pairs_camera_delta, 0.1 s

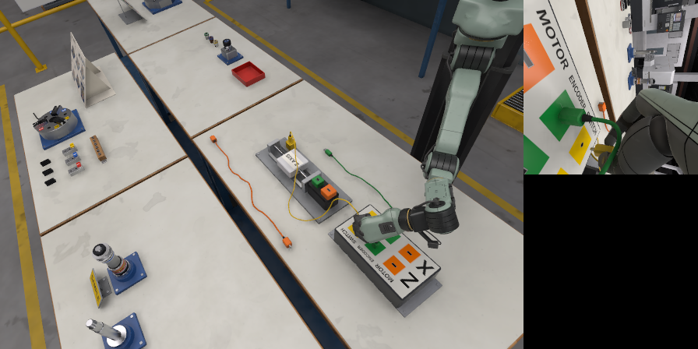R 324 160 1052, -19 -10 98, -90 42 -13, 3, tips 19 41 148, 21 72 150, 9 54 75, -14 52 67. Base. Camera 1955, -14 -62 -77

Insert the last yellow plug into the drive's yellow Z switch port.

position x=+2 y=+6 z=+5 rotation rx=-1.5 ry=-0.8 rz=+0.8 grip=-3 thumb thumb_x=+1 thumb_y=+8 thumb_z=-2 index index_x=+1 index_y=-8 index_z=-2 middle middle_x=+0 middle_y=+0 middle_z=+0 ring ring_x=+0 ring_y=+0 ring_z=+0 | base forward=+0 left=+0 turn_left=+0.0
